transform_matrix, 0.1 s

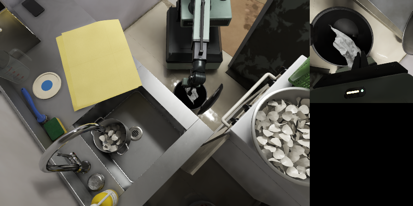R 605 -97 419, -21 -20 -96, -5 -98 21, 2. Camera 1112 -203 1643, -30 -8 -95, -3 100 -8
matrix: 0.976 -0.051 -0.210 0.605 -0.093 -0.976 -0.197 -0.097 -0.195 0.212 -0.958 0.419; gripper: 0.002

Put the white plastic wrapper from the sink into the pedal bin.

matrix: 0.977 -0.051 -0.208 0.605 -0.093 -0.976 -0.195 -0.097 -0.193 0.210 -0.958 0.391; gripper: 0.001
